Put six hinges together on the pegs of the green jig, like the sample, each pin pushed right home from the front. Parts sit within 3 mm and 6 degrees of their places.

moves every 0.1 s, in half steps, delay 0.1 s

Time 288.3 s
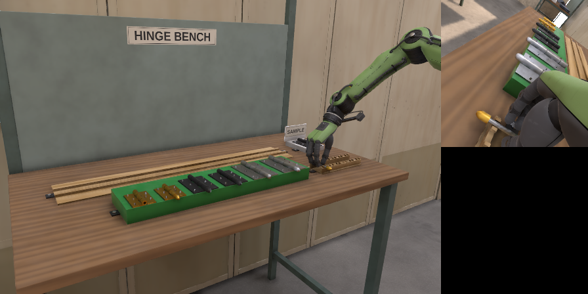C517 R586601534500600498414499448016t515531624i523562626m506563625r490540566e656504537

hold
R500502500
hold
Rt500505500i500494500m500495500
hold
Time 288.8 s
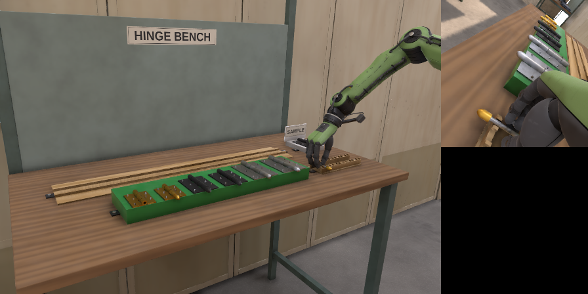C517 R586602534500600500414500448016t515531624i523562626m506562625r490540566e655504537

Rt500505500i500494500m500495500
Rt500505500i500493500m500495500
Rt500505500i500494500m500495500
Rt500500499i500498499m500495500
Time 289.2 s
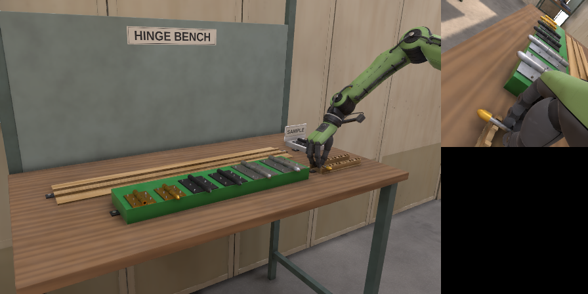C517 R586602534500600500414500448003t515537625i524555627m506556626r490540566e655504537

Rt500504498i499495498m500499499
Rt501510497i499494498m500498498r500500498
Rt501514496i499494498m500497497r500500497
Rr500500497
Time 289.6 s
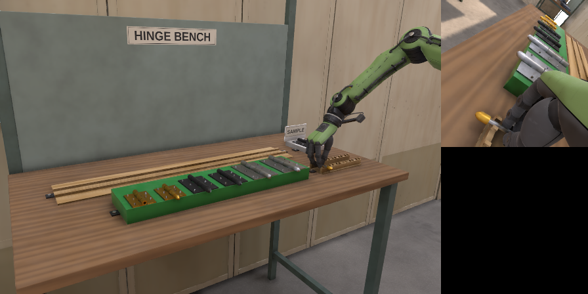C517 R586602534500600500414500448002t515537624i524553626m506555625r490540565e655504537

Rt501511496r500500497
Ri498493497r500500497
Rr500500497
hold
